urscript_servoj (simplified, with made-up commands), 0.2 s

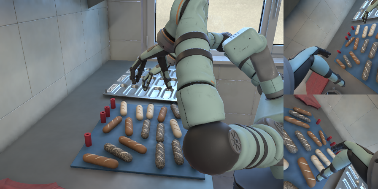R joints 144 59 -87 100 116 -73 60, 612 -14 899, 0 0 -100, 81 59 0, 81, tips 13 -10 103, 18 89 104, 3 90 105. L joints 157 100 -69 111 154 -134 97, 474 302 1048, 0 0 -100, -100 0 0, 81, tips 13 10 103, 18 -89 104, 3 -90 105. Torso joints 20. Base. Camera 195 848 1270, 46 -80 -39, -87 -49 -1
right: servoj([2.5127, 1.0350, -1.5160, 1.7408, 2.0283, -1.2772, 1.0494])
right: rq_move(0)
right: set_thumb([0.013, -0.010, 0.103])
right: set_index([0.018, 0.089, 0.104])
right: set_middle([0.003, 0.090, 0.105])
left: servoj([2.7408, 1.7517, -1.2058, 1.9414, 2.6912, -2.3474, 1.6966])
left: rq_move(0)
left: set_thumb([0.013, 0.010, 0.103])
left: set_index([0.018, -0.089, 0.104])
left: set_middle([0.003, -0.090, 0.105])
set_torso([0.020])
set_base([0.000, 0.000, 0.0000])

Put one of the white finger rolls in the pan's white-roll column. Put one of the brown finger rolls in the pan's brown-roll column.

right: servoj([2.5124, 1.0414, -1.5150, 1.7462, 2.0285, -1.2763, 1.0489])
left: servoj([2.7456, 1.7466, -1.2065, 1.9426, 2.6955, -2.3528, 1.7057])
set_base([0.009, 0.045, -0.0286])
